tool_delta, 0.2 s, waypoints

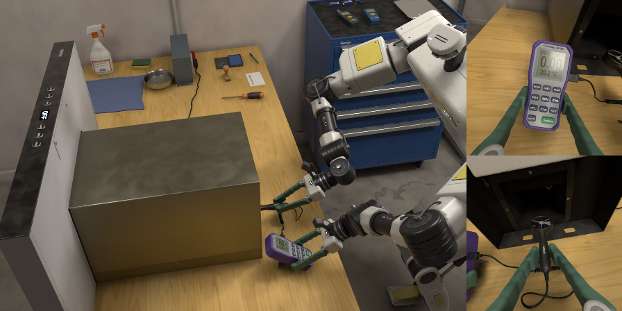R 83 1272 1269, -87 48 -10, -11 -1 99, 21. L 123 1296 1062, -77 64 0, 0 0 100, 66. Camera 1338, -4 63 77, 100 6 0

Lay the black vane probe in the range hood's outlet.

R502500505502500500480 L500500500500500500493
